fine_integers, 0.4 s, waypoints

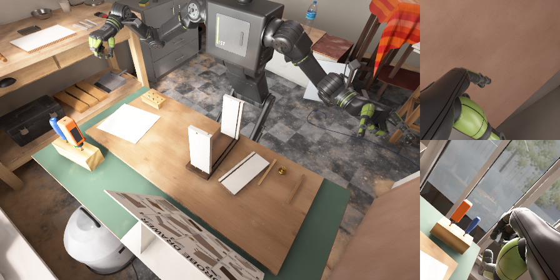R 499 -353 1110, 48 11 -87, 84 23 49, 9, tips 18 30 106, 18 64 107, 7 43 74, -10 40 66, -21 39 60. L 322 643 1159, 87 47 -15, 48 -88 -3, 96, tips 15 13 123, 24 -104 125, 6 -107 125, -10 -40 66, -21 -39 59. Base. Camera 934 522 1594, -54 -40 -74, -61 80 1
49932,-35277,110981,16837,21826,5593,895,1797,2959,10627,1764,6406,10732,665,4303,7365,-987,3971,6643,-2141,3937,5982,32240,64320,115886,-20952,-5038,-17874,9600,1468,1263,12284,2400,-10416,12485,648,-10681,12539,-1027,-4007,6579,-2120,-3941,5930,0,0,0

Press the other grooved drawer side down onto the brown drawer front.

49873,-35882,110784,16863,21838,5659,912,1794,2953,10627,1731,6393,10719,663,4326,7321,-990,3974,6651,-2073,3938,5901,32213,63669,116270,-20987,-5058,-17843,9600,1470,1263,12286,2410,-10621,12461,620,-10702,12530,-1036,-4011,6524,-2085,-3946,5939,-14,807,108
